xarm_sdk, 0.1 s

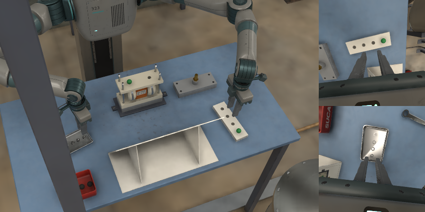R 552 -270 953, 0 0 -100, -98 -19 0, 24. L 724 335 1003, -2 -1 -100, 100 -3 -2, 35. Base. Camera 1532 -394 2420, -53 26 -81, 39 92 3
right.set_servo_cartesian([552.2, -270.2, 952.9, 179.9, -0.1, -79.3])
right.set_gripper_position(157)
left.set_servo_cartesian([723.7, 334.5, 1002.9, -179.1, 0.5, 88.3])
left.set_gripper_position(235)
base.move(0.0, 0.0, 0.0)

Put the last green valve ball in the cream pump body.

right.set_servo_cartesian([552.1, -270.3, 952.9, 179.8, 0.0, -79.3])
left.set_servo_cartesian([768.9, 352.6, 976.3, -179.9, 0.0, 88.4])
base.move(-0.1, -0.2, 0.0)
